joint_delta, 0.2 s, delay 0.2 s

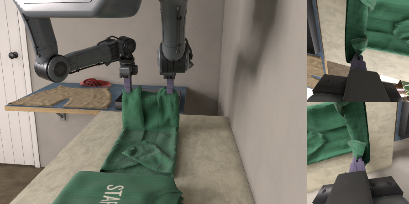R joints 28 -11 -22 65 -9 -85 -76, 580 7 215, 16 7 -98, 93 33 18, 4. L joints 10 3 -10 94 -15 -95 -46, 510 187 214, 17 7 -98, -93 -32 -18, 4. Torso joints 653. Base. Camera -651 -567 546, 85 45 -27, 47 -88 0

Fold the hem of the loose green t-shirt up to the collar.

R458512500594491462503498 L475505484564501471515497 B500500500
